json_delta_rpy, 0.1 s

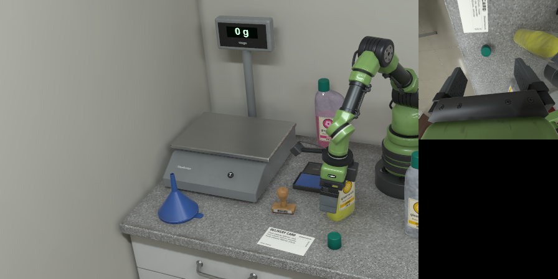R 309 152 151, 6 -12 -99, -65 -76 5, 94. Camera 895 1285 1010, -23 -85 -47, -94 32 -12

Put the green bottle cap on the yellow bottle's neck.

{"arm": {"position": {"x": -0.5, "y": 0.1, "z": -15.7}, "rotation": {"roll": 1.5, "pitch": 0.8, "yaw": 0.5}}}
